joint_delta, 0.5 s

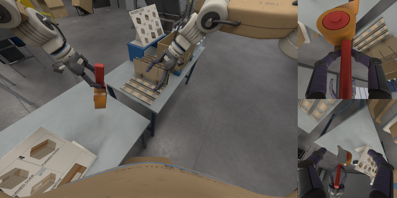R joints 110 14 -104 76 -52 35 -32, 459 -12 324, -3 56 -83, -95 -28 -15, 104, tips 0 -60 146, 0 60 146. L joints 120 43 -105 103 -69 22 -11, 436 225 323, 16 -31 -94, 97 24 9, 15, tips 0 14 145, 0 -17 146. Torso joints 534. Base. Head 0 52. Camera 96 1 636, 61 0 -79, 0 -100 0

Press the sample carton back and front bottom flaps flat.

R449510553508530442588501i500500500 L510573599525526488845486t500472484i500543472 E499500
